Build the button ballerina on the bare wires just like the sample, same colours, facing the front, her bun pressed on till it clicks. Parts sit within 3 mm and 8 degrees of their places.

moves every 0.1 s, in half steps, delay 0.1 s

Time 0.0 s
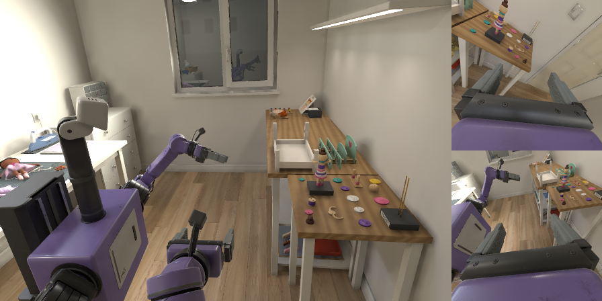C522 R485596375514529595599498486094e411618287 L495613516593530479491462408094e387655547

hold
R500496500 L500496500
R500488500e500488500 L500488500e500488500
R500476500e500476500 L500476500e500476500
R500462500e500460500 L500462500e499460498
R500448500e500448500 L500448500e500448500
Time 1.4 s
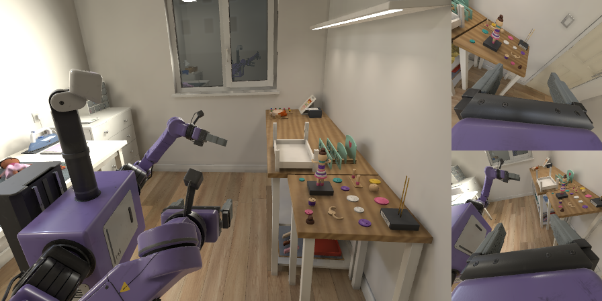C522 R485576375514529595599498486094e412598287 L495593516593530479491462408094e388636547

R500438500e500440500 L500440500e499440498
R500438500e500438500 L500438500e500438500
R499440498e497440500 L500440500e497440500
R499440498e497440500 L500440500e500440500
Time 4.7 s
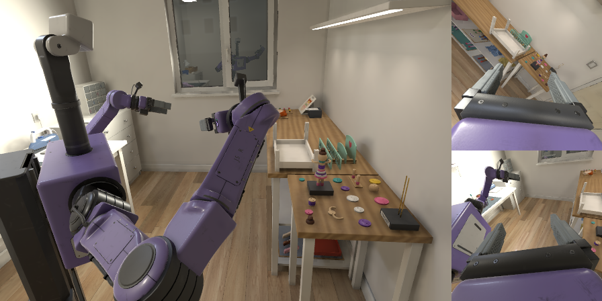C522 R493548435462529588591498540094e474569318 L427564560590530531541462417094e323607531

B500500591
B500500592
B500500592
R500500500 B500500592
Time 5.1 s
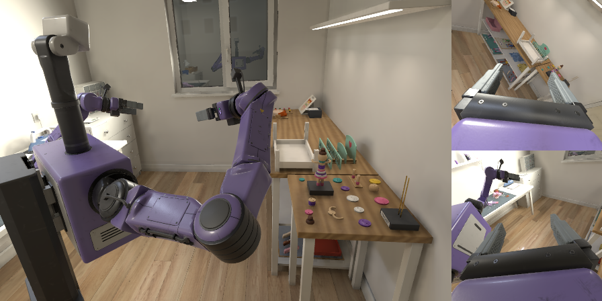C522 R485547462441529575578498562094e496569344 L390564567580530552560462430094e297607513

B500500592
B500500591
B500500589
B500500586
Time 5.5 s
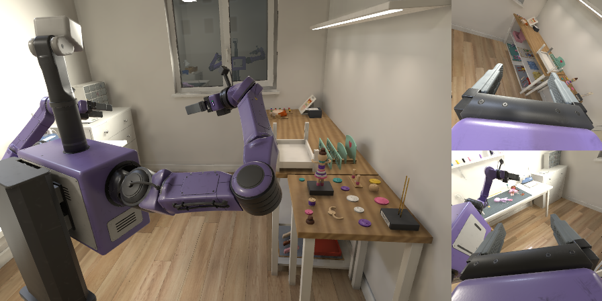C522 R471547487424529558560498580094e512569375 L353564564564530571576462448094e277607487

B500500583
B500500580
B500500577
B500500572
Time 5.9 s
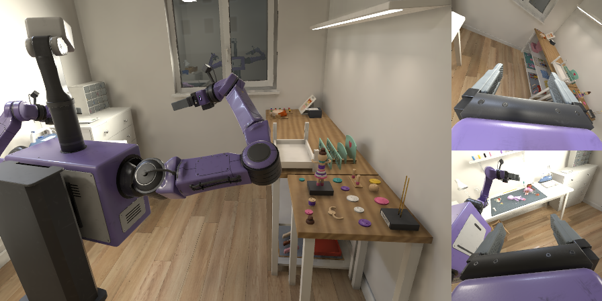C522 R454547505412529539540498592094e519569406 L321564553546530584586462467094e264607460

B500500567
B500500562
B500500557
R502500499 B500500551
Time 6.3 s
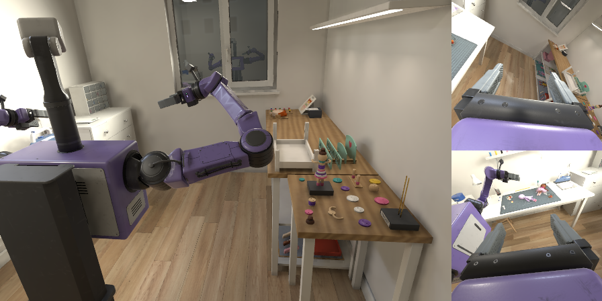C522 R437547516407529522522498597094e519569433 L297564539530530591591462483094e258607437

L503500500 B500500544
B500500537
B500500531
B500500524
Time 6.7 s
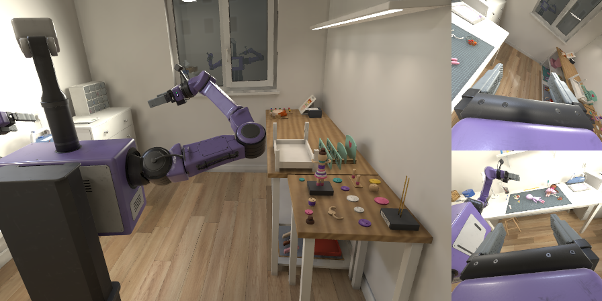C522 R425547522405529511510498599094e516569450 L284564527518530593592462494094e257607420

R502500499 B500500518
L501500502 B500500510
B501500503
B503500495
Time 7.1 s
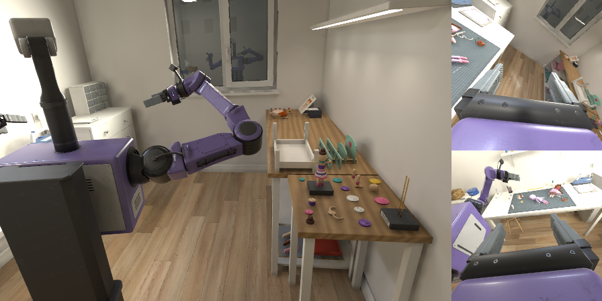C522 R420547524404529506506498600094e514569457 L279564523514530594592462498094e257607413

R503500500 B508500489
B513500481
L501500504 B518500475
L502500506 B523499468
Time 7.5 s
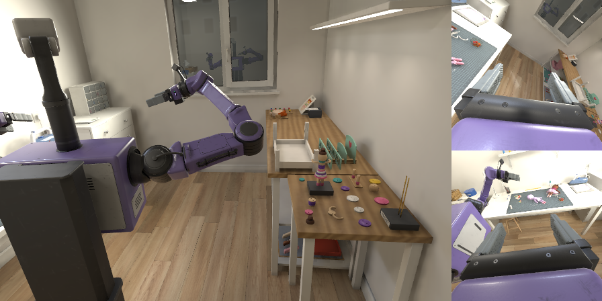C522 R424547525405529510509498600094e515569456 L283564530517530594592462495094e257607419

B527499462
R503500500 L502500503 B532499455
B536498451
L502500503 B541498444
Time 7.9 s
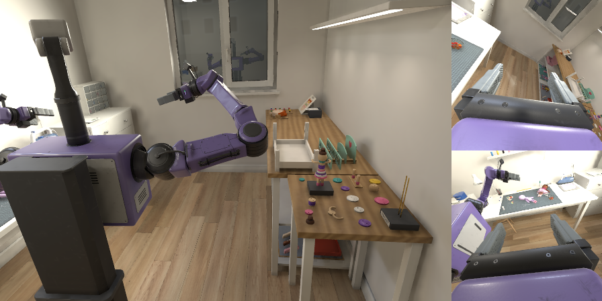C522 R435547532406529520520498598094e518569453 L295564552528530591591462485094e257607443

B544498439
B548497436
B551497429
L503500500 B554496425
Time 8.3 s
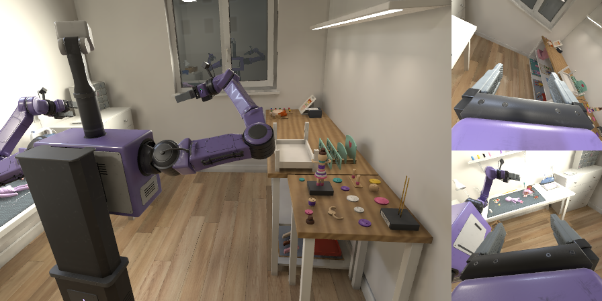C522 R455547539411529536537498593094e523569448 L321564584543530585587462469094e264606481

B557496422
R504500499 B560495419
B562495417
L504500499 B563495414
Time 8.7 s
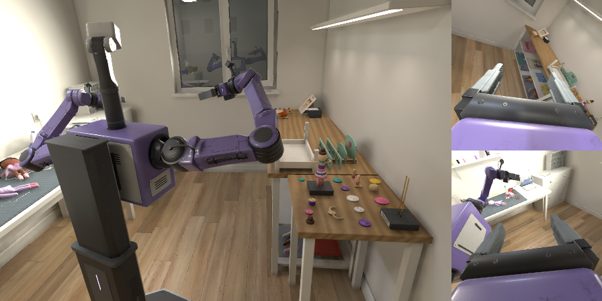C522 R481547544422529555557498582094e527569440 L360564617561530573578462451094e281606529

B565495412
L503498498 B566494410
B567494408
B567494409
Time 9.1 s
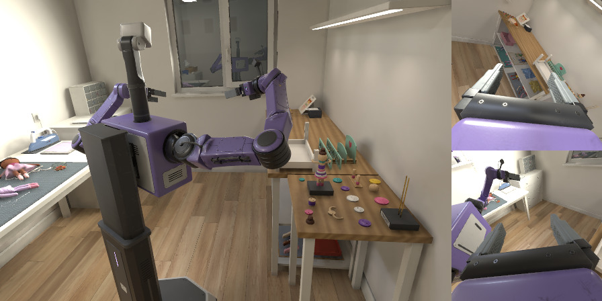C522 R512547542438529573576498565094e529569430 L413564643577530556563462433094e313606577

B567494410
B566494410
B566494411
B565494413
